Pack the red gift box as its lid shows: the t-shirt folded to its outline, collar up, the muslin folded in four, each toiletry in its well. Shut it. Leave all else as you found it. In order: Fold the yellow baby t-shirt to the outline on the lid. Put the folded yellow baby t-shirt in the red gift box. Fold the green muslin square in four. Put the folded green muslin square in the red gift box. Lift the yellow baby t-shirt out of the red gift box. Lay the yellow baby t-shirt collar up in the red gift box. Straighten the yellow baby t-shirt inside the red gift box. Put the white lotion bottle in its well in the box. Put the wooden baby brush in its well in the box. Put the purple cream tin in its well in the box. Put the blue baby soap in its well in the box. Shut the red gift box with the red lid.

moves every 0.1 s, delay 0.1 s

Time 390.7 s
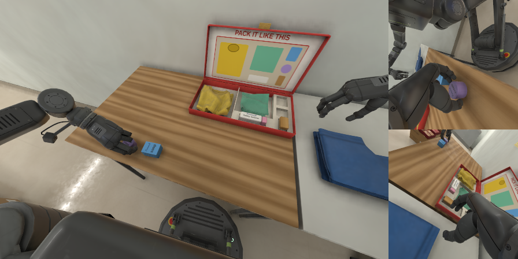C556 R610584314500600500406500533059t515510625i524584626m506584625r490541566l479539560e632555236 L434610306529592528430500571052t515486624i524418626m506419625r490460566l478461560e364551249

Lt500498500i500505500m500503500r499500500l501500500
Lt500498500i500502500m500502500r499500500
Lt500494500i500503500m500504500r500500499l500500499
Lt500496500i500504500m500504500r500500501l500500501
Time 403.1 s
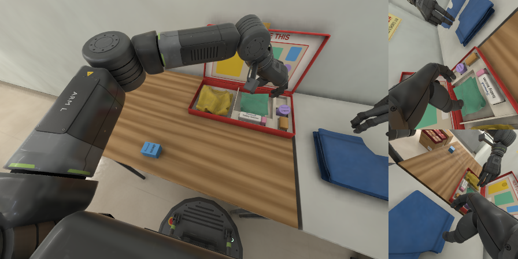C556 R624582297499600500404499527064t515507625i524586626m507586625r490541566l479539560e635554222 L557582341507593535402500519056t515488625i523417626m506417625r490459565l478461559e456540318

R495499504501498499500 L449494502495493501500m500499500
R492498507502497498500 L448494502495493501500e455496497
R490498508502496498500 L447494502495494501500t500502500e454494494
R489498509502496498500 L446494502495494501500t500500499i500501500
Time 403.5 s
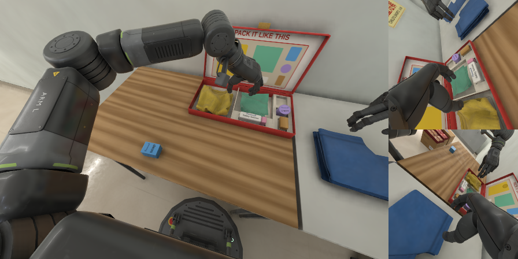C556 R622582299501600501403500525064t515507625i524586626m507586625r490541566l479539560e634554224 L536580342503596529400500509058t515489625i523416626m506417625r490459566l479461559e437539318

R489499510502496498500 L447494502495493501500
R489499510503496498500t500499500i499501500m500501500 L446493503495493500500t500499500m500502500
R488499510503496499500 L447494502495493500500m500501500
R488499511503495498500i500501500 L445496503495492500500i500501500e458502482
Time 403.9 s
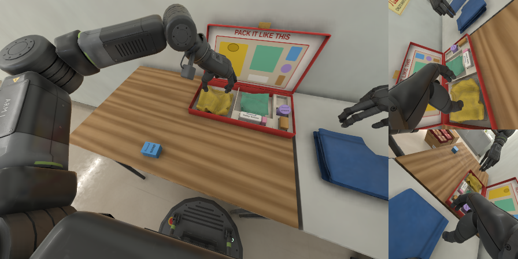C556 R618582304503600505402502519065t515507625i524587626m507587625r490541566l479539560e634554228 L515578342501597523400501500057t515489624i523417626m506417625r490459566l479461560e418539314

R488499512503495498500 L446496505496491500500e460502480
R487499512503495498500t500499500 L445497506496490500500e462502478
R487499511502496498500 L447498505496490499500
R487499512503495498500 L448497505496490499500t500498500i500501500m500501500
